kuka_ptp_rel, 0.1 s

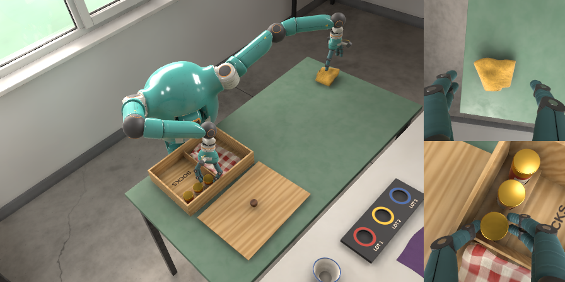R joints 140 42 -104 108 -86 79 41, 490 -54 58, 30 -25 -92, -64 -77 0, 44, tips 0 -31 145, 12 30 146, -12 31 146. L joints 99 130 -103 43 -59 91 -127, 127 819 126, 1 0 -100, 49 -87 1, 126, tips 0 73 146, 12 -72 147, -12 -72 147. Torso joints 389. Base. Camera 1498 -263 1368, -67 17 -72, 37 92 -13

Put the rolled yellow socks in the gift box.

R: GRIP(45.9)
R: SET_thumb({thumb_x 0.0, thumb_y -1.7, thumb_z 0.0})
